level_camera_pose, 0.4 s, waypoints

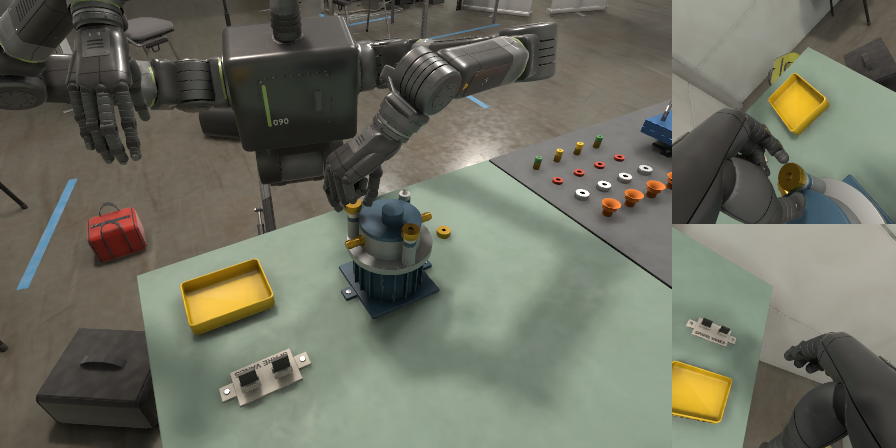R -299 288 558, 0 100 0, 17 0 -99, 96, tips 15 -12 123, 21 106 124, 4 106 125, -13 107 122, -28 104 102. L 6 436 566, 0 100 0, 97 0 23, 20, tips 15 -22 124, 15 -71 125, 7 -43 70, -10 -40 61, -22 -40 55. Base. Camera 1417, -3 65 76, 100 5 0
R425572389500600500517500401096t500500500i500500500m500500500r500500500l500500500 L502609391500600500597500523020t500500500i500500500m500500500r500500500l500500500 B500500500

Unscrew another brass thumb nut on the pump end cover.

R425572390500600500517500401096 L501609391500600500598500520020t499499500m499500504r500500504l501501504
